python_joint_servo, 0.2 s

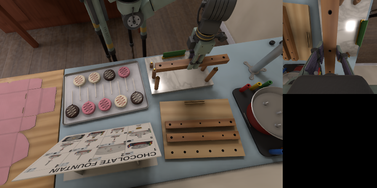R joints -72 111 67 111 -118 -101 68, 624 73 191, 1 0 -100, -91 42 -1, 34. Torso joints 584. Base. Camera 832 -292 694, -36 18 -92, 52 85 -4
arm.servo_j([-1.259, 1.944, 1.172, 1.940, -2.063, -1.771, 1.196])
arm.gripper.move(0.034)
torso.move(0.584)
base.move(0.000, 0.000, 0.000)

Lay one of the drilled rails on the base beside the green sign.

arm.servo_j([-1.441, 1.888, 1.101, 2.133, -2.102, -1.768, 1.163])
arm.gripper.move(0.000)
